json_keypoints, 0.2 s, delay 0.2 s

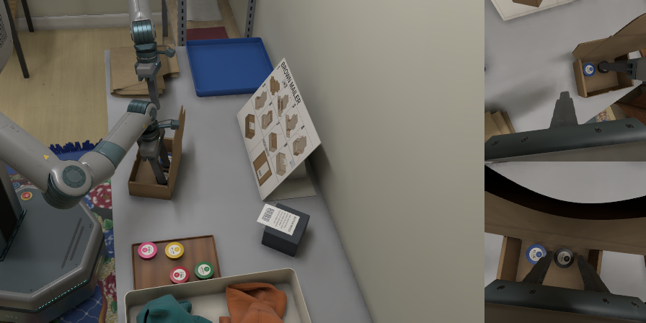R 593 -26 828, 23 0 -97, 1 -100 0, 64. L 523 194 911, 17 -26 -95, -2 -97 26, 0. Base. Camera 837 -1083 2092, 0 67 -74, 99 9 9
{"right": {"points": [565.5, -26.1, 945.3, 592.4, 16.1, 828.4, 593.2, -68.3, 828.6]}, "left": {"points": [501.9, 225.2, 1024.8, 522.6, 184.6, 913.3, 523.1, 203.9, 908.2]}, "base": [0.0, 0.0, 0.000]}

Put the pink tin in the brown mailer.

{"right": {"points": [550.5, -97.9, 1002.2, 577.2, -55.9, 885.1, 577.9, -140.3, 885.4]}, "left": {"points": [501.7, 225.1, 1024.8, 522.5, 184.7, 913.3, 523.0, 204.0, 908.2]}, "base": [0.0, 0.1, 0.000]}
